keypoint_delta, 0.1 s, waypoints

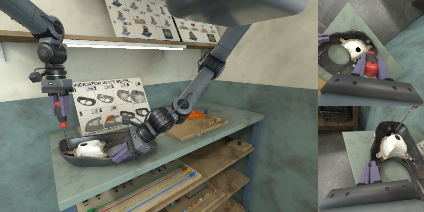R -153 321 507, -76 65 -1, -33 -38 86, 6. L -367 175 580, -1 100 -5, -96 1 28, 32. Base. Camera 1217, -1 26 96, 100 2 0

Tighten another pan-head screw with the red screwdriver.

R499501500499498507503502497 L503503498527499499463500507 B500500500
